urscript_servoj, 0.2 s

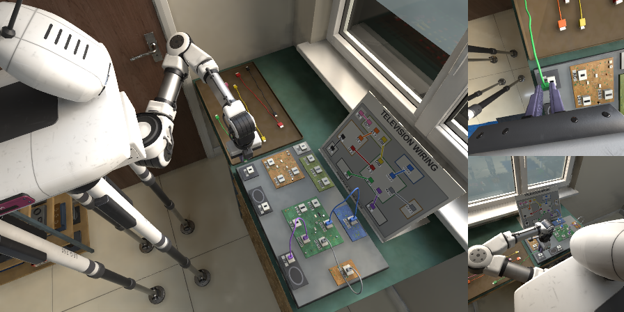R joints -58 109 84 142 -105 -86 6, 525 -47 133, 1 14 -99, 100 0 1, 14. Torso joints 595. Base. Camera 377 -591 1006, 11 54 -83, 93 -36 -11
servoj([-1.0177, 1.9018, 1.4689, 2.4816, -1.8331, -1.5088, 0.1132])
rq_move(223)
set_torso([0.595])
set_base([0.000, 0.000, 0.0000])

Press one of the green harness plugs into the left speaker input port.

servoj([-0.7049, 1.9273, 1.5446, 2.3806, -1.8574, -1.6332, -0.0779])
rq_move(255)
set_base([0.000, 0.000, -0.0002])
